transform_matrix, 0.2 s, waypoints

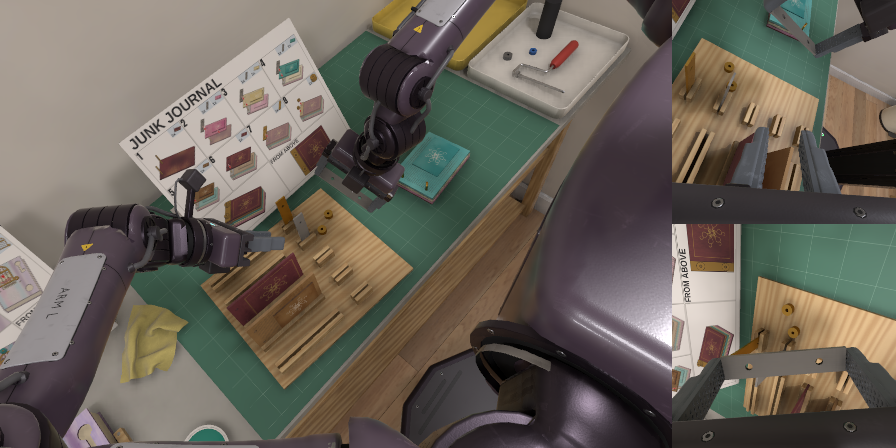R 472 -75 168, 45 10 -89, -88 -14 -46, 104. L 491 95 204, -24 -66 -71, -92 -6 38, 26. Base. Camera 118 250 831, 41 -33 -85, -77 -63 -13
right matrix: 0.168 -0.879 0.447 0.472 -0.985 -0.138 0.100 -0.075 -0.026 -0.457 -0.889 0.168; gripper: 0.104
left matrix: 0.294 -0.924 -0.244 0.491 -0.747 -0.063 -0.661 0.095 0.596 0.376 -0.709 0.204; gripper: 0.026
base: 0.000 0.000 0.000

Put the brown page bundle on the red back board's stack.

right matrix: 0.121 -0.940 0.320 0.462 -0.992 -0.105 0.067 -0.123 -0.030 -0.326 -0.945 0.152; gripper: 0.090
left matrix: 0.154 -0.968 -0.198 0.475 -0.780 0.004 -0.625 0.096 0.606 0.251 -0.755 0.186
